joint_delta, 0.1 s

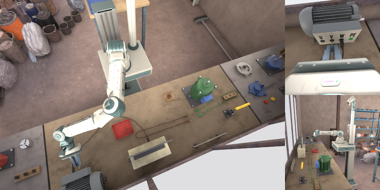R joints 13 89 -70 83 139 82 70, 602 -453 84, 79 0 -61, 1 -100 1, 12. Torso joints 595. Base. Camera 689 -75 1044, -37 16 -92, 35 94 2

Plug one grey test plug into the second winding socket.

R500499502487498489507488 B500500500
